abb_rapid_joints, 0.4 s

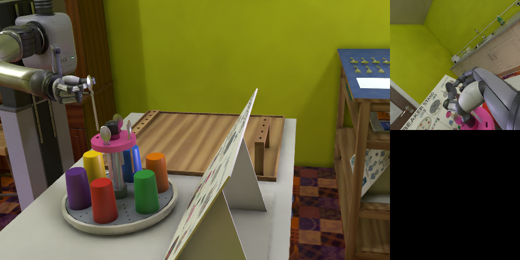R joints 83 67 95 63 -24 19 25, 690 -500 1094, 96 27 8, 27 -96 1, 9, tips 15 23 90, 15 53 92, 5 36 58, -8 35 51. Torso joints 727. Base. Camera 1329 -1185 1336, -46 81 -37, 88 48 -4
MoveAbsJ [82.8,66.5,94.6,62.8,-23.9,18.8,24.6], vmax, fine, tool0;
g_MoveTo 9.2;
Set_thumb [15.1,23.0,90.1];
Set_index [14.6,53.2,92.0];
Set_middle [5.2,36.5,57.8];
Set_ring [-8.3,34.6,50.7];
Set_torso [727.4];
Set_base [0.0,0.0,0.0];

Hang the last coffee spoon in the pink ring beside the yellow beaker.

MoveAbsJ [82.4,66.1,93.5,62.6,-23.8,20.7,23.6], vmax, fine, tool0;
g_MoveTo 8.0;
Set_thumb [15.1,23.8,89.5];
Set_index [14.7,51.2,91.3];
Set_middle [5.2,36.4,58.5];
Set_ring [-8.3,34.7,50.6];
Set_base [0.1,-0.1,0.0];
